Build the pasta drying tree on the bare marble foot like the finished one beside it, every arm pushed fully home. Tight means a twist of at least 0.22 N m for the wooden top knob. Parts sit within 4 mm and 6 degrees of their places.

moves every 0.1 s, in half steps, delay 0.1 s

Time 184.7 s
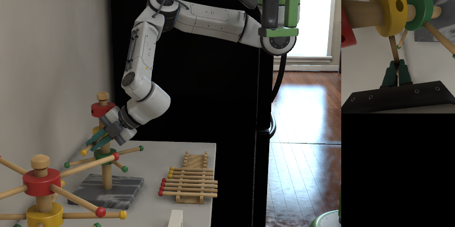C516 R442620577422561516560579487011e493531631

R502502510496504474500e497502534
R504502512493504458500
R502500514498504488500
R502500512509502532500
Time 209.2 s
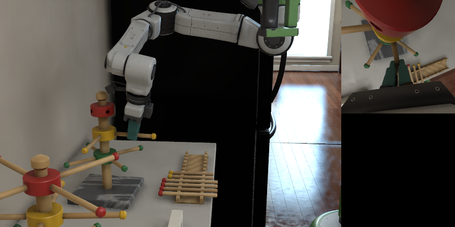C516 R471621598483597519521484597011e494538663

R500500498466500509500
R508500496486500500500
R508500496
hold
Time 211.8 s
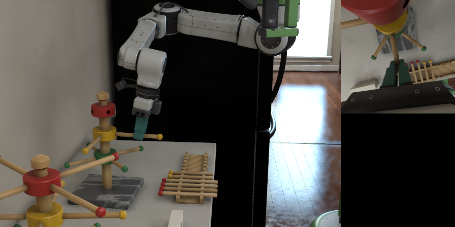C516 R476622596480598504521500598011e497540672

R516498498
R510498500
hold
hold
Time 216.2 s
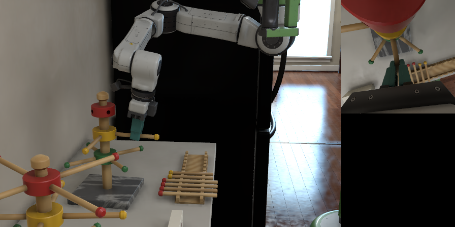C516 R473622597485595526521478595011e493537656

R490498504512498502500
R490498502470498508500
R488498502446498513500
R488500500442502515500e530522624
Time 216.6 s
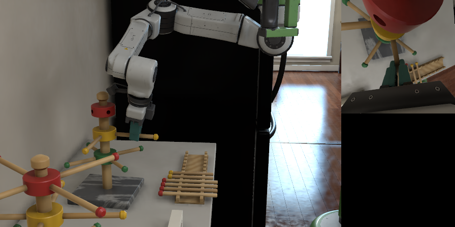C516 R472621598485594530520474594011e493536656

R490500500442502515500
R490498500450502513500
R490498502488502504500
R490500504532502496500
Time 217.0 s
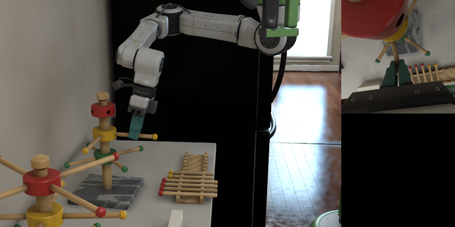C516 R471622597477597491520514597011e500542680

R490500504554502491500
R492498506558500491500
R492498508560498489500
R490496506552498491500
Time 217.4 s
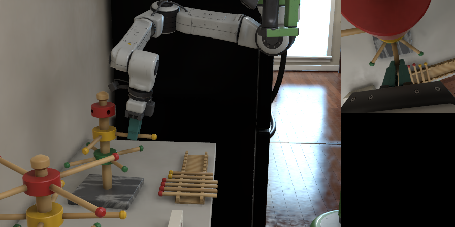C516 R471622598483596520521484596011e494537662

R490498504512500502500
R488500502468500511500
R488500502446498515500
R490500500446500515500
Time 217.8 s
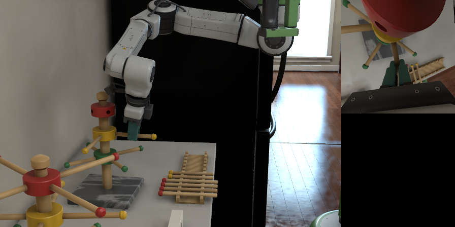C516 R471621598485594529520474594011e493537657

R500500498466500507500
R508500496486500500500
R510500496
hold
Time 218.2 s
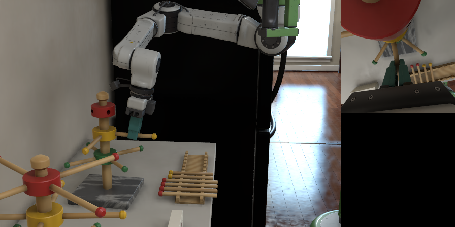C516 R471622597480598504521500598011e497539672

hold
hold
hold
R504500498
hold
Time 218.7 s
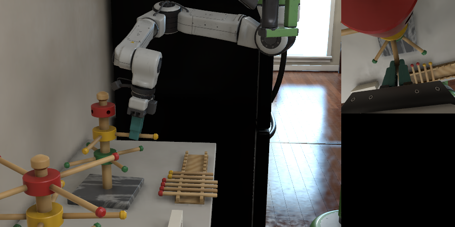C516 R472622597481598504521500598011e497539672

R506500498
hold
hold
hold
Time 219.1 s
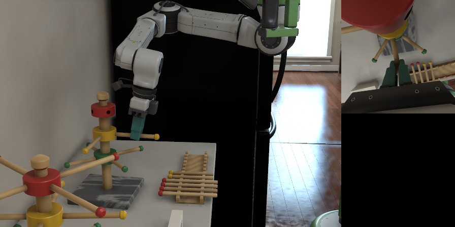C516 R473622597480598504521500598011e497539672

hold
R496500504524500496500
R492498508548500493500
R490498506558500491500
R490498506550498493500
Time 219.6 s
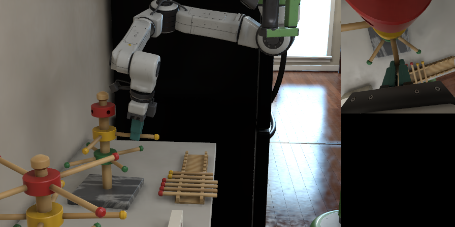C516 R473621598486594531521473594011e493536655

R490498504512498500500
R490498502470498508500
R488500502446500515500
R488500500442502515500
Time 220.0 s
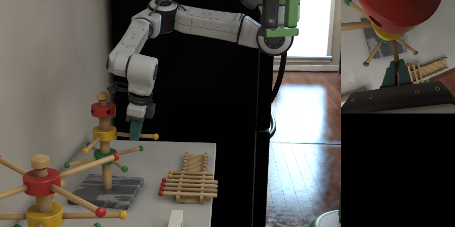C516 R472622598483597520520484597011e494536662

R488498500442502515500
R488498500448502513500
R490498502488502504500
R490498504532502496500
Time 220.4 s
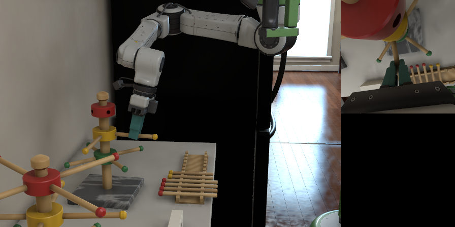C516 R471622597477597491521514597011e500541680

R490498506556502491500
R490498506558498491500
R490498508558498491500
R490496506552500493500
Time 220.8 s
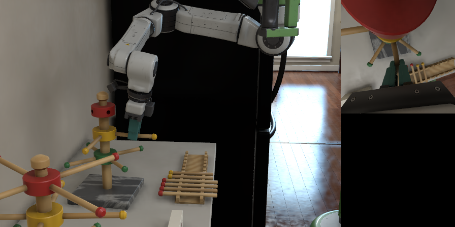C516 R471622598486594530520473594011e493536656

R490498504512500500500
R490498502468498511500
R488500502446498515500
R488500500446502515500
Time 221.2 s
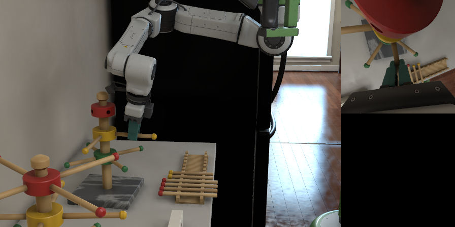C516 R471621598484596524520479596011e493536656

R488498502466502511500
hold
R490498502
R490498502498500504500
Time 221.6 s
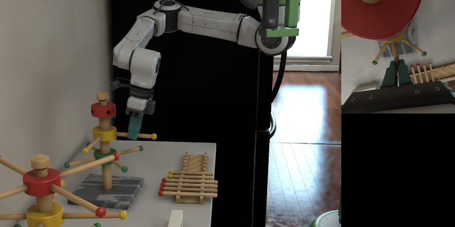C516 R471621597480598505521499598011e497537671

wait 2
R496498502500500502500
R500500500500500500511
R502500500
hold
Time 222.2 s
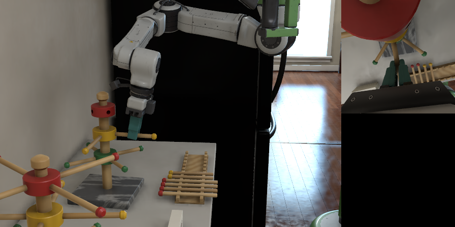C516 R471621597480598504521500598011e497538672

hold
R500498500
R502490498
R504482498
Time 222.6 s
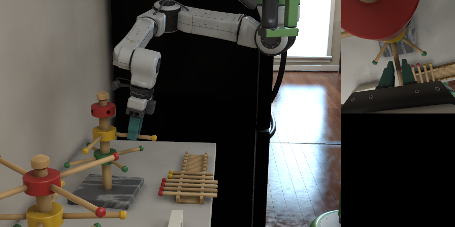C516 R471622597480598504521500598022e497538672

R508470500
R510460502
R516462508
R522474516
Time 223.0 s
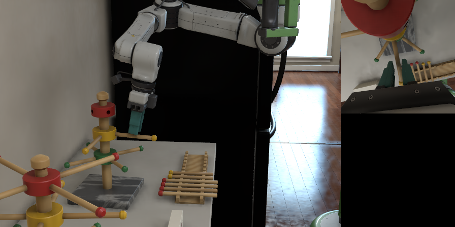C516 R472616597480598504521500598022e498534672

R532494527498500498500
R541512537496498496500e519512548
R555532545496496492500
R569550549498494490500
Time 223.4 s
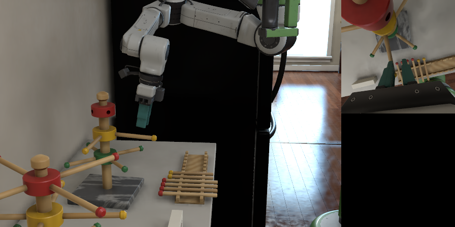C516 R480615604482598502520501598022e502534682

R579564553498492488500
R583574555500492486500
R583582557500492486500
R579586557500494486500
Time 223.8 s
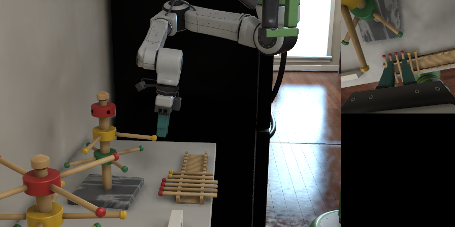C516 R495627614489599501516501599022e506540691

R573586555500496488500
R565584549500496490500
R549576537500496492500
R532564525
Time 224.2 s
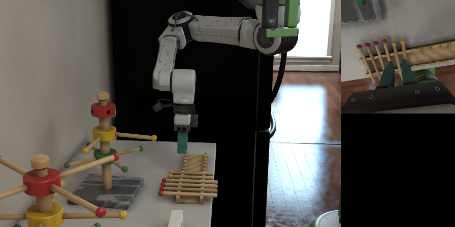C516 R510645625498600500512500599022e512552700

R518544516
R508524508
R502508502
hold
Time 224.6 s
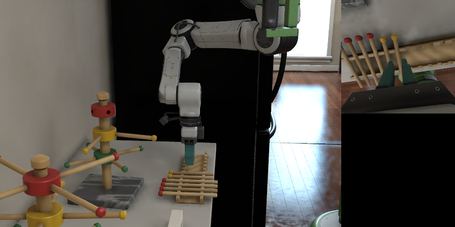C516 R515655629500600500511500599022e515558702

hold
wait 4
R500500502
hold
hold
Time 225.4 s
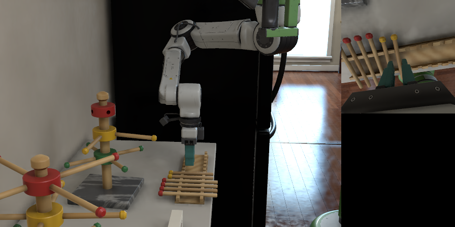C516 R515656629500600500511500599022e515558702

hold
R500504500
R500510500
R500524500
R498536500
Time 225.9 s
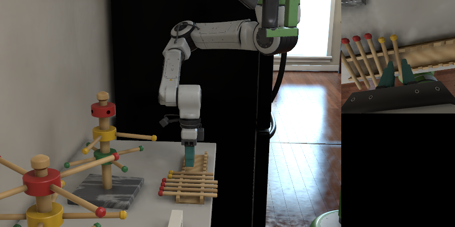C516 R515657629500600500511500599022e515559702

R498540500
R500536500500500500478
R500526498
R500516500
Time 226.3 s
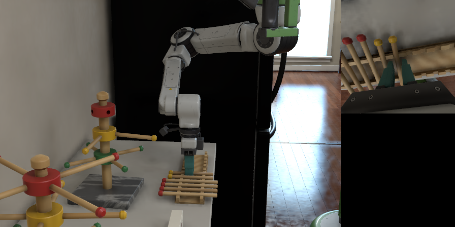C516 R515666629500600500511500599022e514566701

hold
hold
hold
hold
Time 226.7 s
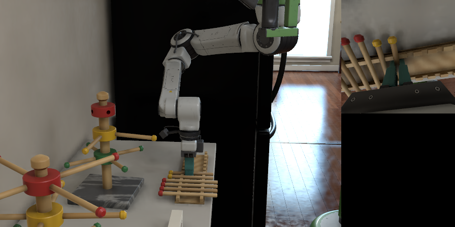C516 R515667629500600500511500599011e515567701

R500492500
R502480500
R502460500
R500444500
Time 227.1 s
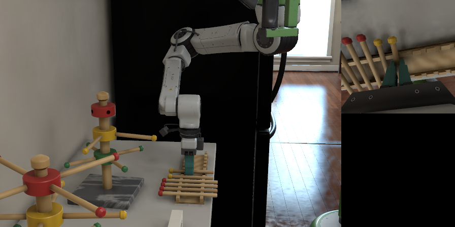C516 R515664629500600500511500599011e515565701

R496436500500502500500
R490440500500506500500
R476452502500518500500
R462462503502530500500
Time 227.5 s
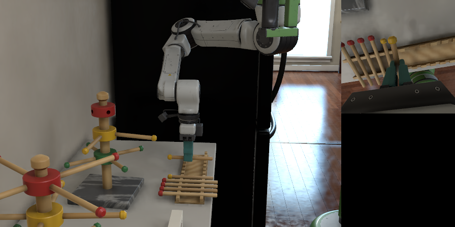C516 R512650629500600500517500599011e515555703

R444470505502544500500
R428472507502558500500
R416464507502572502500
R408450507502580502500
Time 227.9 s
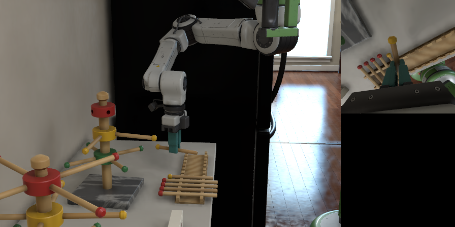C516 R500645630500600502549499587011e516553704

R400440508500584502500
R396440508500586502500
R396442506500586502500
R400446504498584502500
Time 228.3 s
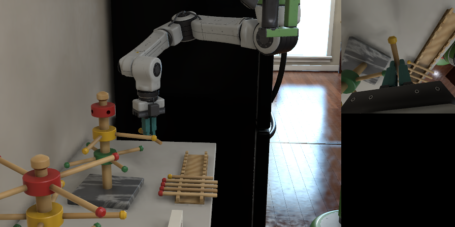C516 R476631632500600502594499535011e513549701

R412450505498576502500
R426454505498564502500
R440466503498548502500
R454480501498532500500
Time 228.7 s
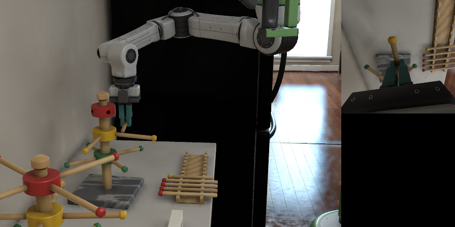C516 R460621633500600500599500487011e509545696

R472494498500518500500
R486502496
R494504498500502502500
hold
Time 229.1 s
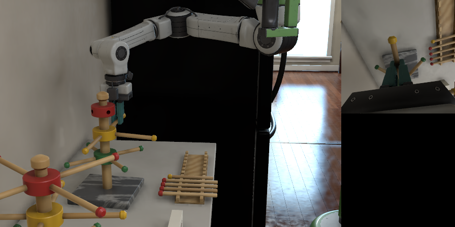C516 R455621632500600500598500479011e508545694

hold
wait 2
R500500496
R498500494
R498500490
